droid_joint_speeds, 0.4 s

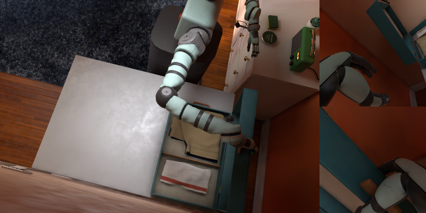R joints -44 92 58 89 127 -73 5, 406 -592 403, 6 -1 -100, 99 8 6, 81, tips 13 -11 103, 18 89 104, 3 89 105. L joints 39 41 -50 138 45 -61 47, 371 -27 268, 23 -42 -88, -43 76 -48, 45, tips 13 -10 104, 18 -68 105, 3 -68 105. Torso joints 305. Base. Camera 62 -915 1495, -5 32 -95, 94 33 7

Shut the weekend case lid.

[-0.07, -0.26, 0.17, 0.19, -0.06, -0.08, 0.02, 0.00, 0.000, 0.000, 0.000, 0.000, 0.003, -0.003, 0.000, 0.000, 0.000, 0.00, 0.00, 0.00, 0.00, 0.00, 0.00, 0.00, 0.44, 0.000, 0.000, 0.000, 0.000, 0.000, 0.000, 0.000, 0.000, 0.000, 0.000, 0.000, 0.000, 0.000]
